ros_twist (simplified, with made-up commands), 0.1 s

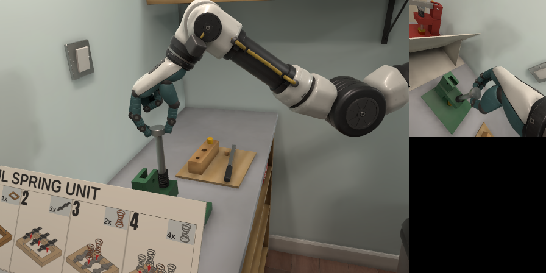R 688 -217 271, 0 0 -100, 100 0 0, 24, tips 15 26 124, 24 65 125, 7 65 125, -10 43 56, -22 41 51. Base. Camera 617 372 518, -4 -91 -42, -100 6 -4

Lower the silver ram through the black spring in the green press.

twist: {linear: {x: -0.001, y: 0.002, z: -0.023}, angular: {x: 0.00, y: 0.00, z: 0.00}}
gripper: {position: 0.010}
thumb: {thumb_x: 0.000, thumb_y: 0.000, thumb_z: 0.000}
index: {index_x: 0.000, index_y: 0.000, index_z: 0.000}
middle: {middle_x: 0.000, middle_y: 0.000, middle_z: 0.000}
ring: {ring_x: 0.000, ring_y: 0.000, ring_z: 0.000}
little: {little_x: 0.000, little_y: 0.000, little_z: 0.000}
cmd_vel: {linear: {x: 0.000, y: 0.000}, angular: {z: 0.00}}
